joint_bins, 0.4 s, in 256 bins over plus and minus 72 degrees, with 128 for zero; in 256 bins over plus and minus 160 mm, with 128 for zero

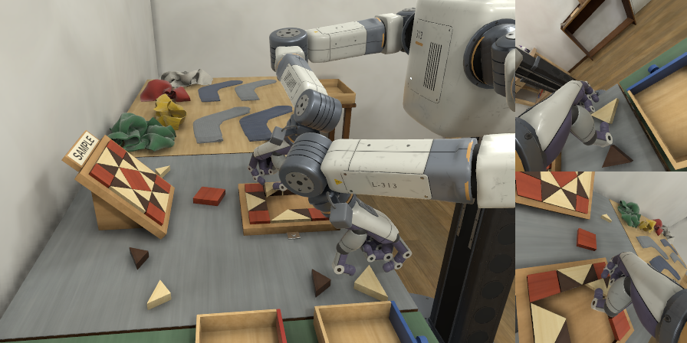R joints 84 -4 -101 90 -120 108 -42, 484 66 38, 0 -1 -100, 71 -71 0, 14, tips 17 26 107, 17 65 108, 6 45 63, -10 42 56, -22 41 51. L joints 72 69 -88 106 104 -107 -139, 358 368 29, 0 0 -100, 100 3 0, 29, tips 16 -17 107, 16 -78 108, 6 -43 74, -10 -40 66, -21 -39 59. Torso joints 654. Camera 587 899 475, -8 -90 -43, -100 9 0

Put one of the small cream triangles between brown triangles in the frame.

122 129 132 127 123 131 126 0 128 128 128 128 128 128 128 128 128 128 128 128 128 128 128 126 127 127 126 126 131 127 77 128 128 128 128 128 128 128 128 128 128 128 128 128 128 128 127
